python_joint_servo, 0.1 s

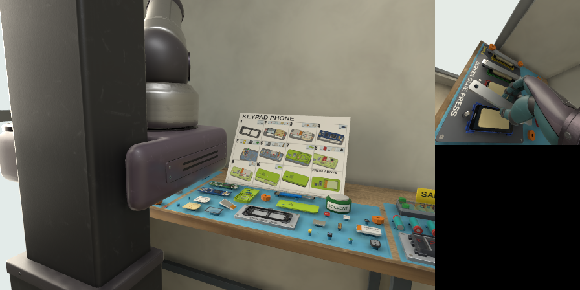R joints -33 60 25 83 -17 7 -19, 411 510 892, 1 -1 -100, 26 97 -1, 19, tips 14 29 125, 24 62 125, 6 63 125, -10 43 56, -22 42 51. Torso joints 766. Base. Camera -334 -307 1130, 89 43 -17, 44 -90 2
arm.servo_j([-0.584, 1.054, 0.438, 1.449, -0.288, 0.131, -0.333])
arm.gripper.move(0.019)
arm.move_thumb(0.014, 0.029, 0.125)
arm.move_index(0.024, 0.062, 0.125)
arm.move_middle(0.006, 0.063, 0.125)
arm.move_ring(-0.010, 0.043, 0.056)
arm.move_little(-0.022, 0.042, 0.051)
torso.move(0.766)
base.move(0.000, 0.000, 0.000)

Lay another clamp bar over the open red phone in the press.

arm.servo_j([-0.513, 1.224, 0.651, 1.223, -0.383, 0.331, -0.559])
arm.gripper.move(0.004)
arm.move_thumb(0.017, 0.050, 0.118)
arm.move_index(0.022, 0.051, 0.122)
arm.move_middle(0.006, 0.053, 0.121)
arm.move_little(-0.021, 0.042, 0.051)
